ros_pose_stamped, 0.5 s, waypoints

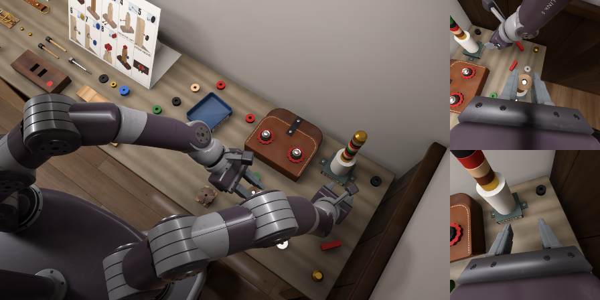R 507 -533 75, 68 -20 -70, -27 -96 0, 53. L 351 -324 254, -3 -70 -72, -100 5 -1, 29. Base. Camera 99 -408 1104, 35 21 -91, 45 -89 -4
right_pose: {position: {x: 0.5071, y: -0.5326, z: 0.0749}, orientation: {x: 0.914, y: -0.127, z: 0.382, w: 0.055}}
right_gripper: {position: 0.0532}
left_pose: {position: {x: 0.3508, y: -0.3244, z: 0.2541}, orientation: {x: 0.636, y: -0.674, z: 0.262, w: 0.269}}
left_gripper: {position: 0.0289}
base: {forward: 0.0000, left: 0.0000, turn_left: 0.000}

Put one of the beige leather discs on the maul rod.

right_pose: {position: {x: 0.5073, y: -0.5329, z: 0.0746}, orientation: {x: 0.914, y: -0.127, z: 0.382, w: 0.055}}
left_pose: {position: {x: 0.3512, y: -0.3243, z: 0.1704}, orientation: {x: 0.636, y: -0.673, z: 0.263, w: 0.270}}
left_gripper: {position: 0.0000}
